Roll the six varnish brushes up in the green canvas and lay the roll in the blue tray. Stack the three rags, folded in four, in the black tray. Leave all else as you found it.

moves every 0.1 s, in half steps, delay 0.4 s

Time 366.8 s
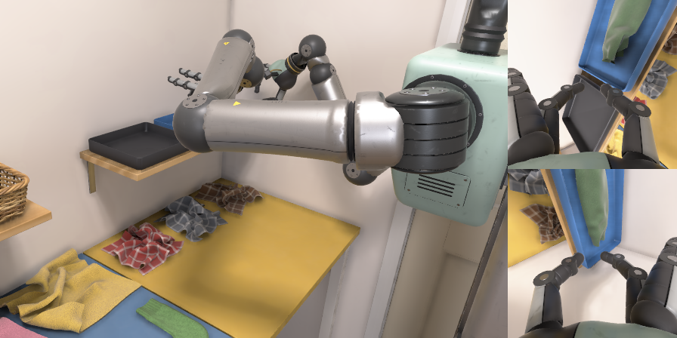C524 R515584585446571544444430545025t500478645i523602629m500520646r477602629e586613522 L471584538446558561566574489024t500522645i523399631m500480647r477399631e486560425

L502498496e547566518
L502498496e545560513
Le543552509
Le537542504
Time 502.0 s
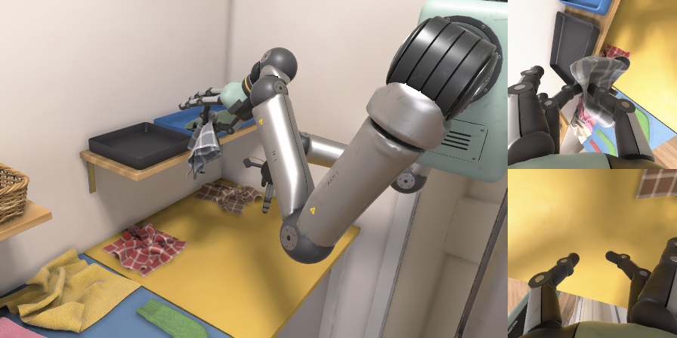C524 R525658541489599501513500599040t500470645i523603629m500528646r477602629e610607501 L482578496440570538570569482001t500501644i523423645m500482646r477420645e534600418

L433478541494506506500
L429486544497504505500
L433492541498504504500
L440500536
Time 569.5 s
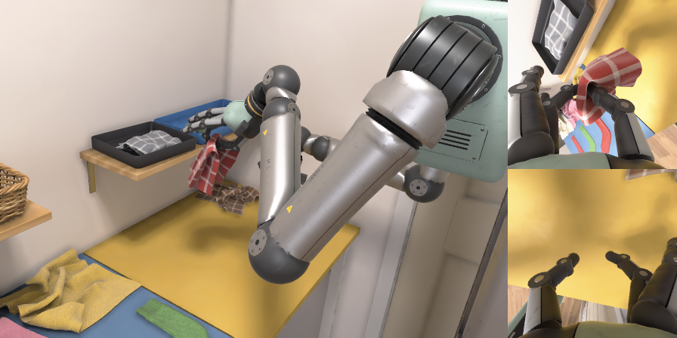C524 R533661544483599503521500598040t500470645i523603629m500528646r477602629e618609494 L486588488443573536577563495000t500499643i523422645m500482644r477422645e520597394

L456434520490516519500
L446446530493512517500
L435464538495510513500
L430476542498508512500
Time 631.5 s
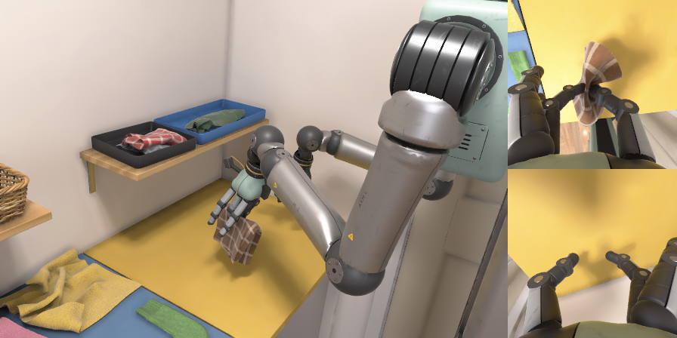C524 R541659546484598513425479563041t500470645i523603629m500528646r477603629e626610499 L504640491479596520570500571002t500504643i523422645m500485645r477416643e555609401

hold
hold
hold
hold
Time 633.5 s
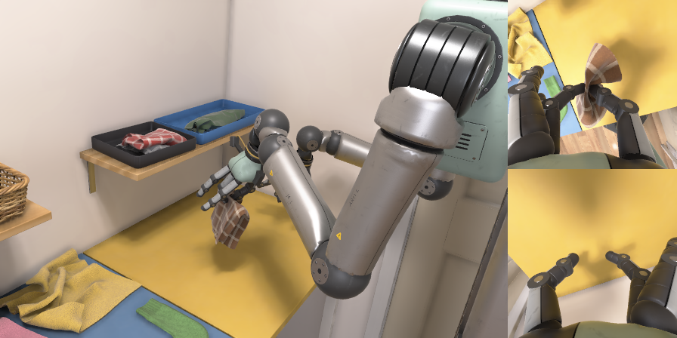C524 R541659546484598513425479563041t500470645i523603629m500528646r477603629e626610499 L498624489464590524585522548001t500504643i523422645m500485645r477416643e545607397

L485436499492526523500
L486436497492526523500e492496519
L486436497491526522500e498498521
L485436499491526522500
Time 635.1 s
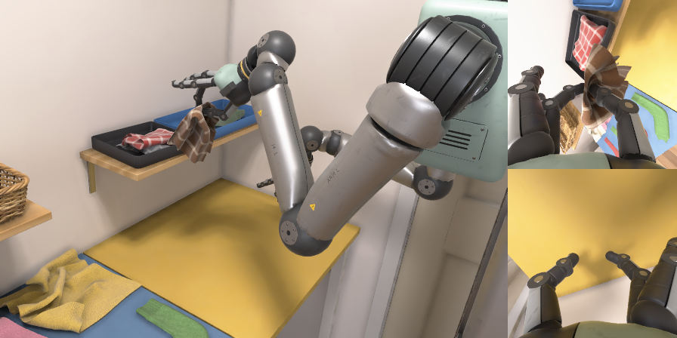C524 R541659546484598513425479563041t500470645i523603629m500528646r477603629e626610499 L479570492438567540564573477001t500504643i523422645m500485645r477416643e534600418

L454474536499504506500
L455476537501504507500
L455478537500504509500
L458480537501502507500
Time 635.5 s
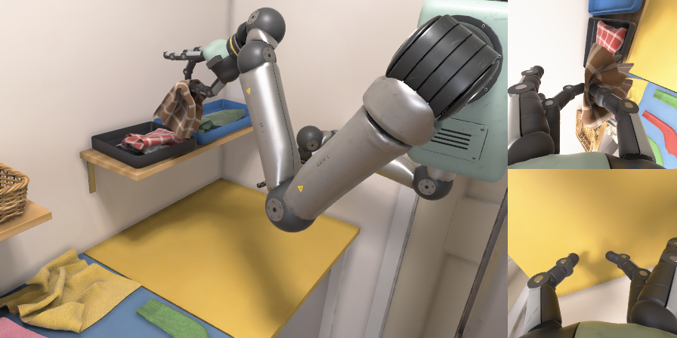C524 R541659546484598513425479563041t500470645i523603629m500528646r477603629e626610499 L469558499435563542554578468001t500504643i523422645m500484645r477416643e525592427

L460484533502502505500
L463492530502502505500
L466498530
L468500526503502504500
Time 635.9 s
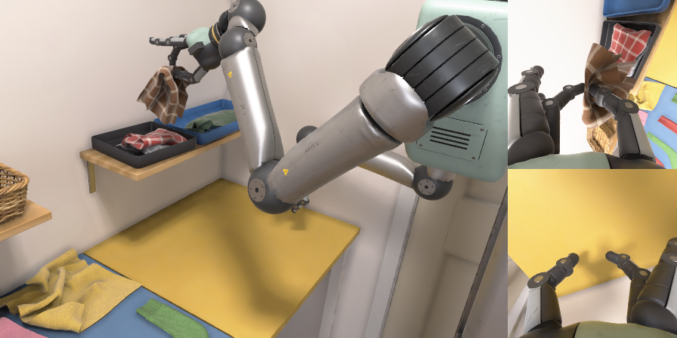C524 R541659546484598513425479563041t500470645i523603629m500528646r477603629e626610499 L459553508433560543549580465001t500504643i523422645m500484645r477416643e516584429

L468502526
L468504526503500504500
L470504527
L469504524503500504500
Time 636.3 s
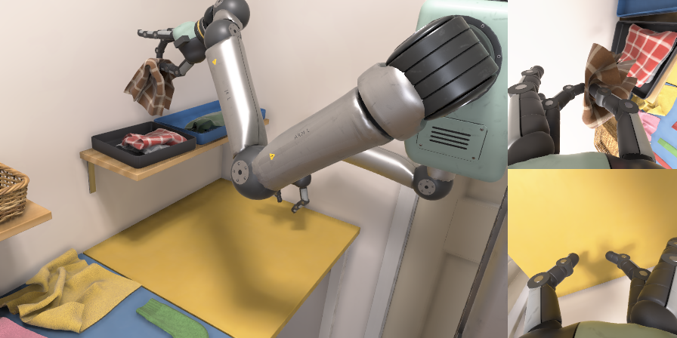C524 R541659546484598513425479563041t500470645i523603629m500528646r477603629e626610499 L450552515431558544547581465001t500504643i523422645m500484645r477416643e509579428

L472502523
L473502522
L483500516
L491498509501500503500
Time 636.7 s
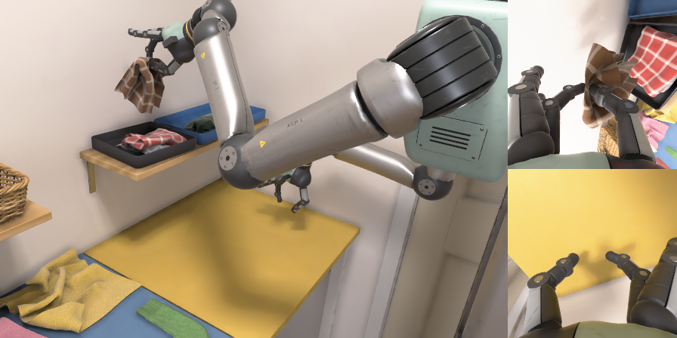C524 R541659546484598513425479563041t500470645i523603629m500528646r477603629e626610498 L443553521430556544545583466001t500504643i523422645m500484645r477416643e503573427

L498498504
L501498498502502501500
hold
hold
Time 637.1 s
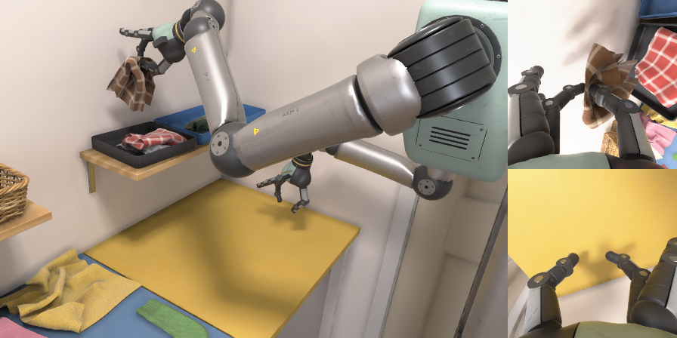C524 R541659546484598513425479563041t500470645i523603629m500528646r477603629e626610498 L437554526430555545544583467001t500503643i523422645m500484645r477416643e500569428

L501498498
hold
hold
hold
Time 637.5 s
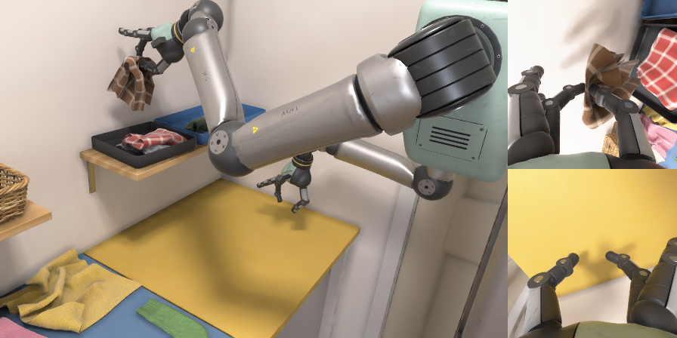C524 R541659546484598513425479563041t500470645i523603629m500528646r477603629e626610498 L437554526430554546543584467001t500503643i523422645m500484645r477416643e500569427

hold
L500502500
L499506502
L495512504
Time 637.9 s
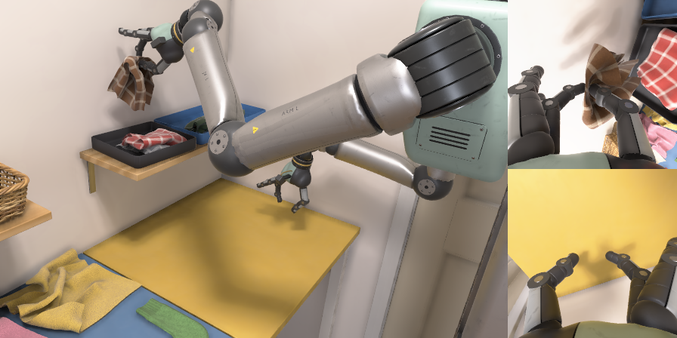C524 R541659546484598513425479563041t500470645i523603629m500528646r477603629e626610498 L437554526430554546543584467001t500503643i523422645m500484645r477416643e500569427

L490516506e488488496
L490520506
L492522502
L497524501
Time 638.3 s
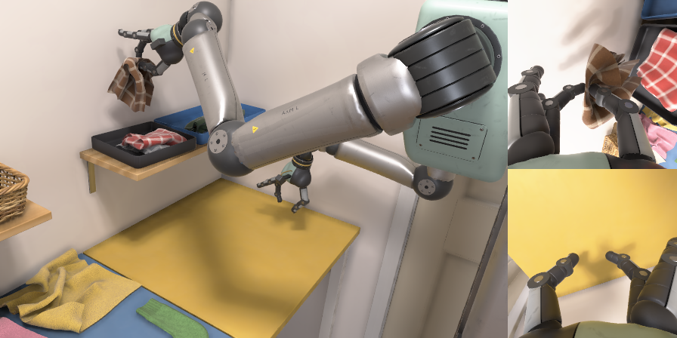C524 R541659546484598513425479563041t500470645i523603629m500528646r477603629e626610498 L436556527430554546543584467001t500503643i523422645m500484645r477416643e500569427

L501524498499500497500
L504524497
L505524498498500499500
L505522496498500499500
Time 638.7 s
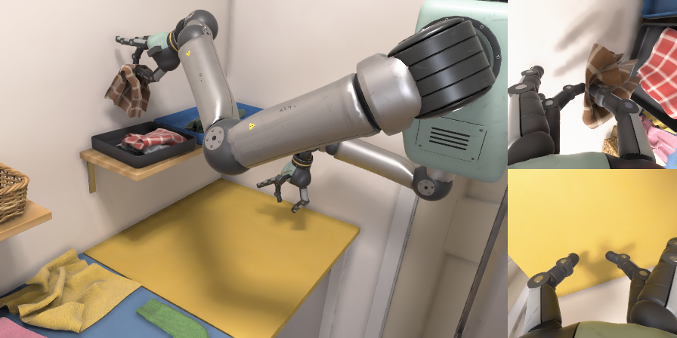C524 R541659546484598513425479563041t500470645i523603629m500528646r477603629e626610498 L434561529430554546543584467001t500503643i523422645m500484645r477415643e498568425

L506518494499500497500
L509516491497500496500
L511514492497500496500
L508508493
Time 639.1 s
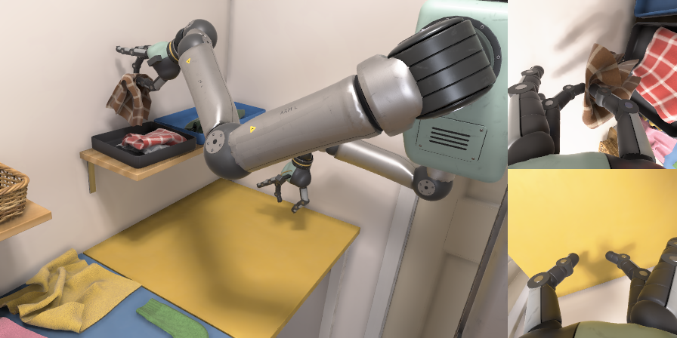C524 R541659546484598513425479563041t500470645i523603629m500528646r477603629e626610498 L434567529430556545545583466001t500503643i523422645m500484645r477415643e499570424

L506504494
hold
hold
L503498499
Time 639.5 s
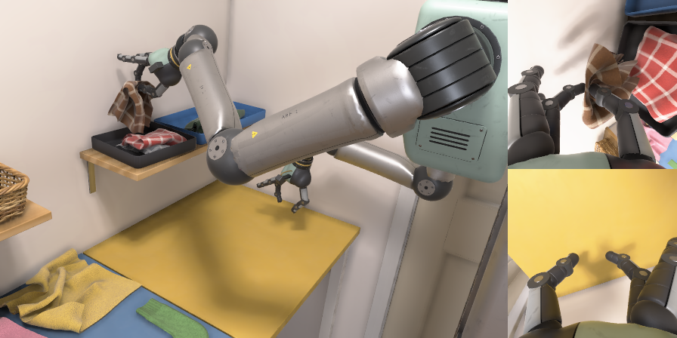C524 R541659546484598513425479563041t500470645i523603629m500528646r477603629e626610498 L436570527432558544547581465001t500504643i523422645m500484645r477415643e500572424

hold
hold
hold
hold
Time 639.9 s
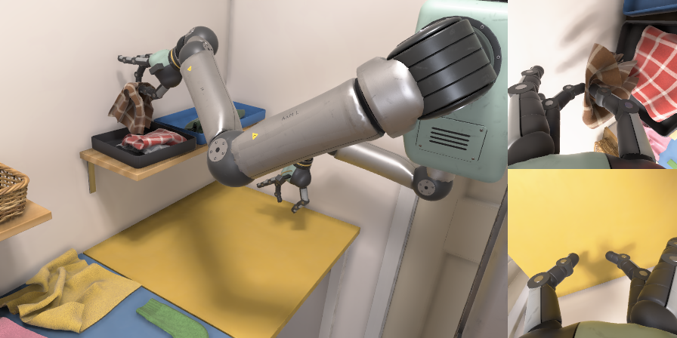C524 R541659546484598513425479563041t500470645i523603629m500528646r477603629e626610498 L436571527432558544547581465001t500504643i523422645m500484645r477415643e500572423

L504496497
hold
hold
hold
hold
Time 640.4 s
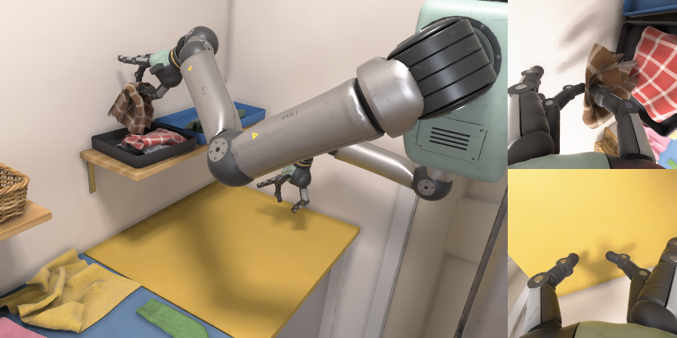C524 R541659546484598513425479563041t500470645i523603629m500528646r477603629e626610498 L436571527432558544547581465001t500504643i523422645m500484645r477415643e500572423

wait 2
L502502496498500499500
L505504496
L507508495499500497500
L508512493
L508516493499500497500
L509516491497500496500
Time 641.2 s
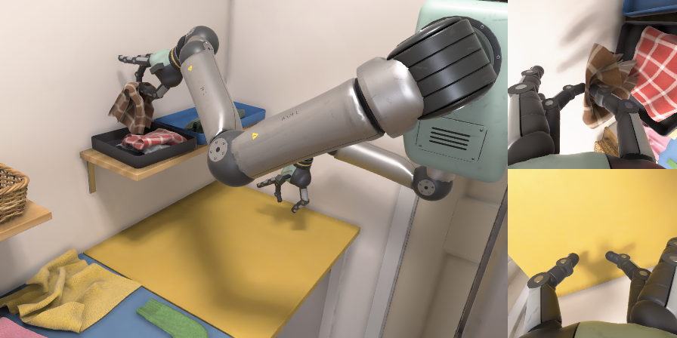C524 R541659546484598513425479563041t500470645i523603629m500528646r477603629e626610498 L436571527432559544547581465001t500504643i523422645m500484645r477415643e501572424

L511516492497502496500
L512514490497500496500
L515514490496500495500
L515512490496500495500
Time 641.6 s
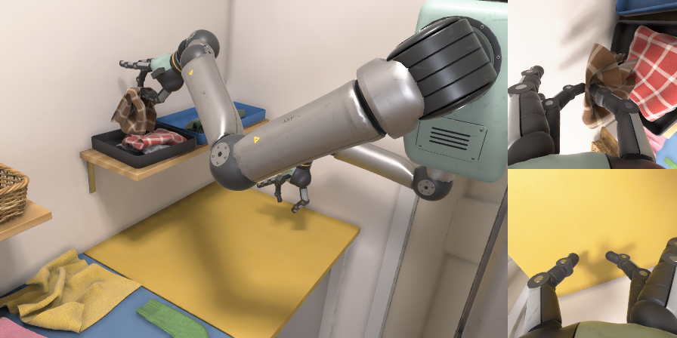C524 R541659546484598513425479563041t500470645i523603629m500528646r477603629e626610498 L438575526433561543549579464001t500504643i523422645m500484645r477415643e502575423

L512514490497500496500
L510512490497500496500
L509508491497500496500
L507504495499500497500
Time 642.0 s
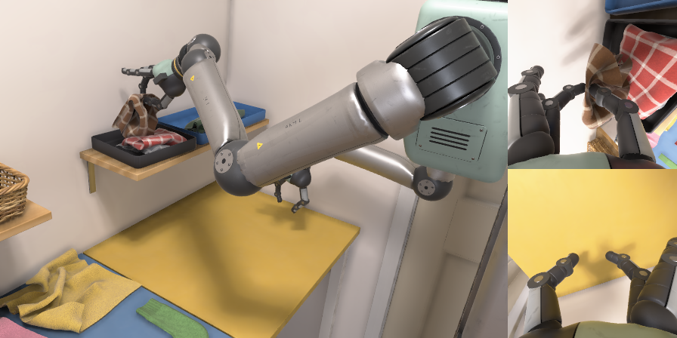C524 R541659546484598513425479563041t500470645i523603629m500528646r477603629e626610498 L440578524436564542552577462001t500504643i523422645m500484645r477415643e505577423

hold
hold
hold
hold
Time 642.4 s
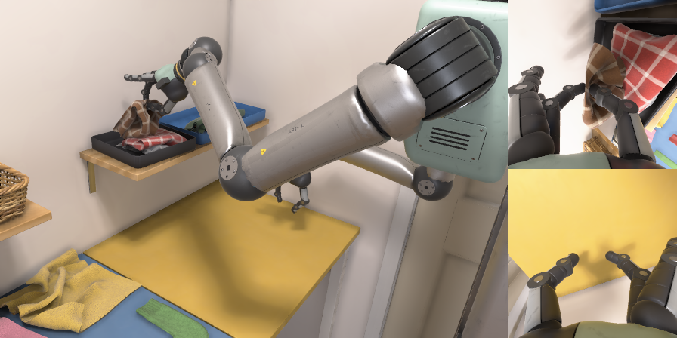C524 R541659546484598513425479563041t500470645i523603629m500528646r477603629e626610498 L442581523437566540554575461001t500504643i523422645m500484645r477415643e506579423

L505500496498500499500
L507502495
L509506491497500496500
L511508488497500494500
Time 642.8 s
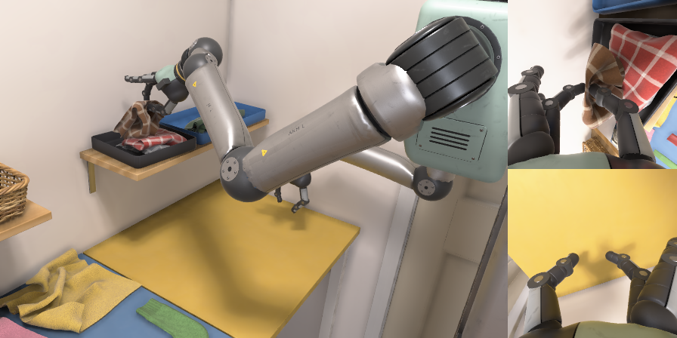C524 R541659546484598513425479563041t500470645i523603629m500528646r477603629e626610498 L442581523438567540554574461001t500504643i523422645m500484645r477415643e506579423

L515510490497500494500
L515512488497500494500
L515512488497500494500
L514510487495500493500
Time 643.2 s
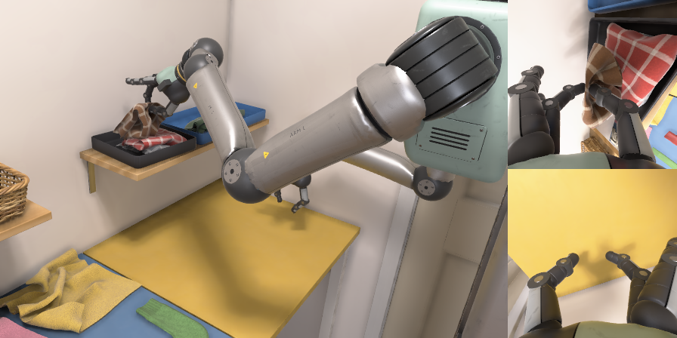C524 R541659546484598513425479563041t500470645i523603629m500528646r477603629e626610498 L444583521440569539556572459001t500504643i523422645m500484645r477415643e509581424

L515512490493500492500
L514514491492500489500
L512512490494500490500
L512512490493500492500
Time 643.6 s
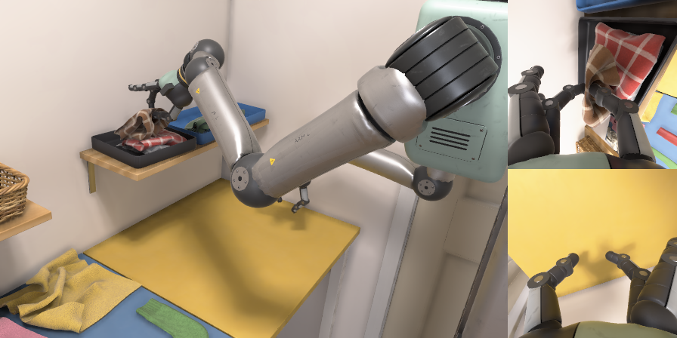C524 R541659546484598513425479563041t500470645i523603629m500528646r477603629e626610498 L446585519443573537559569457001t500504643i523422645m500484645r477415643e511583425

L509510491495500493500
L506506494496500495500
hold
hold
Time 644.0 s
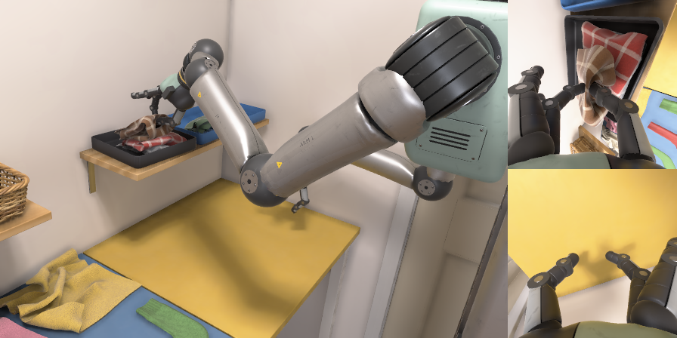C524 R541659546484598513425479563041t500470645i523603629m500528646r477603629e626610498 L449589517449579533564561454001t500504643i523422645m500485645r477415643e516584430

hold
L502500496501500498500
L503500495499500497500
L504504493497500494500
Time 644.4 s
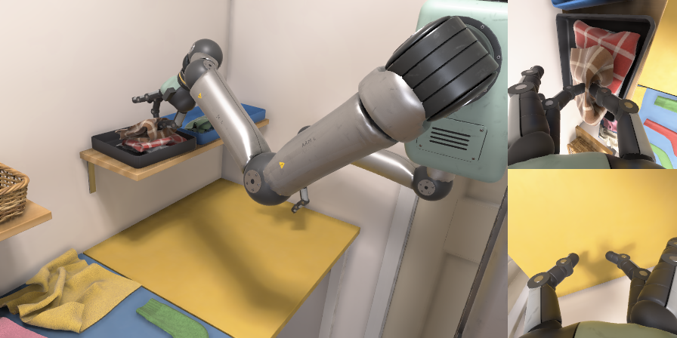C524 R541659546484598513425479563041t500470645i523603629m500528646r477603629e626610498 L450590517450581532566559452001t500504643i523422645m500485645r477415642e517584431

L504506493495500493500
L505508491495500493500
L504508488495500493500
L504508488494500490500
L505506491495500493500
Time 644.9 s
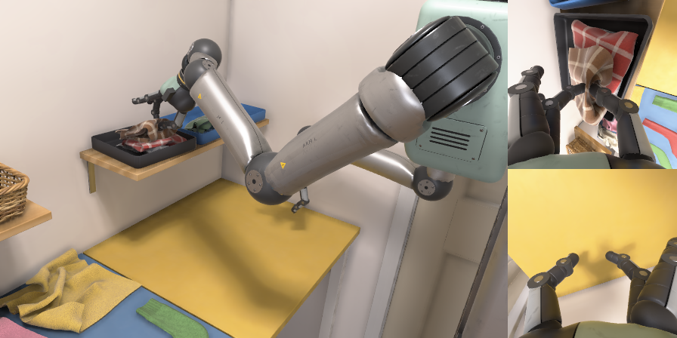C524 R541659546484598513425479563041t500470645i523603629m500528646r477603629e626610498 L450591516453583530568556452001t500504643i523422645m500485645r477415642e518584433

L506504494496500495500
L503502495497500496500
L502500496
hold
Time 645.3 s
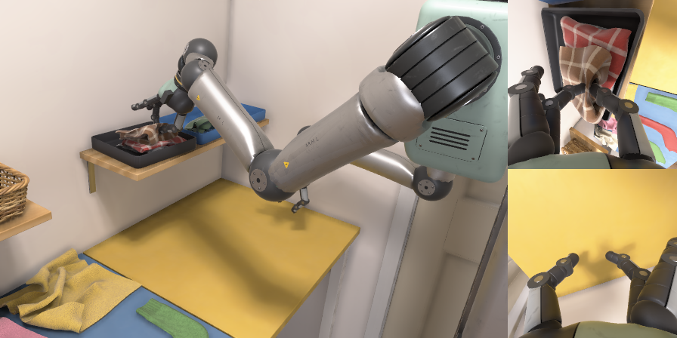C524 R541659546484598513425479563041t500470645i523603629m500528646r477603629e626610498 L451593514459587527571549450001t500504643i523422645m500485645r477415642e520584436

hold
hold
Lt500486492i500498499m500525488r500496497
Lt500500497i500488494m500513495r500489492
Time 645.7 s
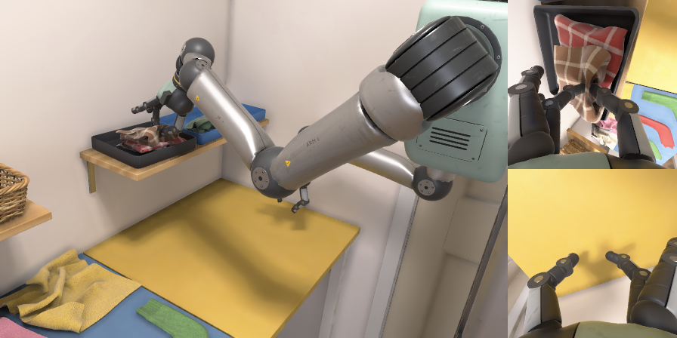C524 R541659546484598513425479563041t500470645i523603629m500528646r477603629e626610498 L451594514461588526572547449001t500504643i523422645m500485645r477415642e521584437

Lt500515501i500478487m500498500r500483487
Lt500520502i500482489m500492502
Lt500521502i500487491m500489502
Lt500513501i500493494m500492502r500493494
Lt500506500
Lt500501500
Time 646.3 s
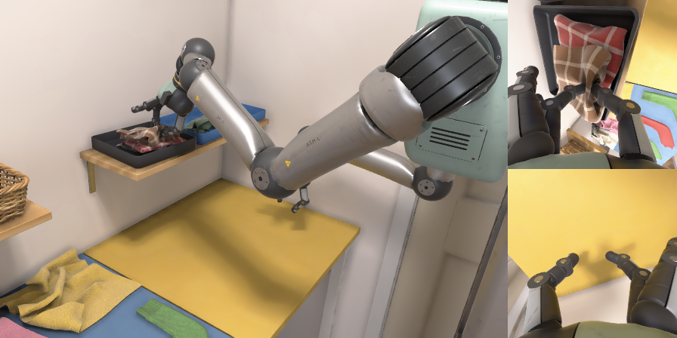C524 R541659546484598513425479563041t500470645i523603629m500528646r477603629e626610498 L451594514460588526572547449006t500510643i523408637m500486645r477407637e520584437

Li500497497
Lt500499500
L502496496
L502494496
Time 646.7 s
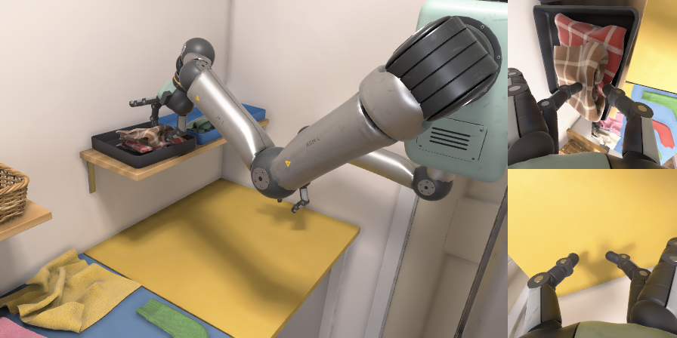C524 R541659546484598513425479563041t500470645i523603629m500528646r477603629e626610498 L451594514460588526572547449031t500525645i523400631m500477647r477398630e520584437

L505490496
L508484493
L509482491
L509480491
L510476490502500501500
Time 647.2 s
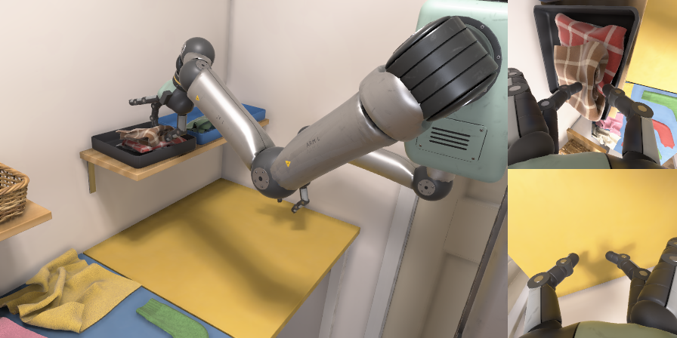C524 R541659546484598513425479563041t500470645i523603629m500528646r477603629e626610498 L451594514461588526572547449030t500525645i523400631m500477647r477398629e521583437

L510470490503500504500
L510464490503500506500
L509458487506500510500
L509458487508500511500
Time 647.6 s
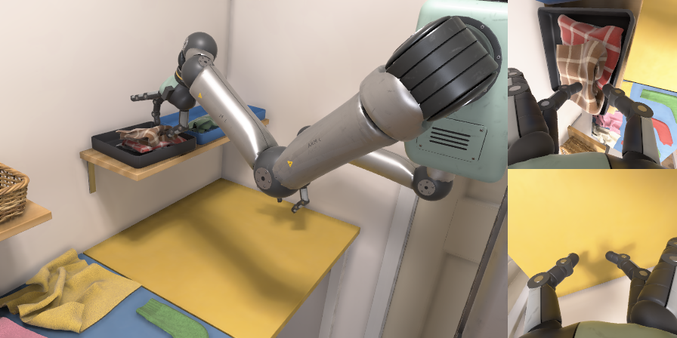C524 R541659546484598513425479563041t500470645i523603629m500528646r477603629e626610498 L453589512460588526572547449030t500525645i523400631m500477647r477398629e523584438

L509460487506500510500
L507468490505500507500e501496503
L504478493503500506500e500496504
L503488495e497498501
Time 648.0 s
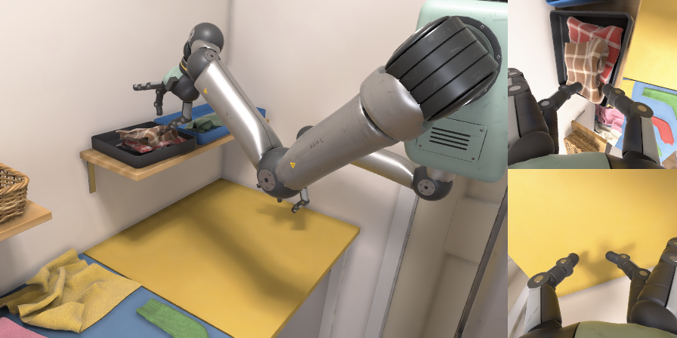C524 R541659546484598513425479563041t500470645i523603629m500528646r477603629e626610498 L455582510455585529569553451030t500525645i523400631m500477647r477398629e524585438

L502494496
hold
hold
hold
